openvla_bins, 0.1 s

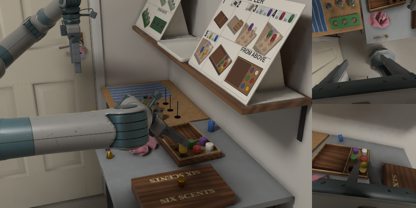R 100 135 1370, 72 48 50, 36 36 -86, 28. L -319 -156 1488, 1 92 39, 30 37 -88, 128. Base. Camera 751, -1 -92 -39

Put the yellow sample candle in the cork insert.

129 130 128 132 125 135 41 128 128 128 128 128 128 255 128 128 128
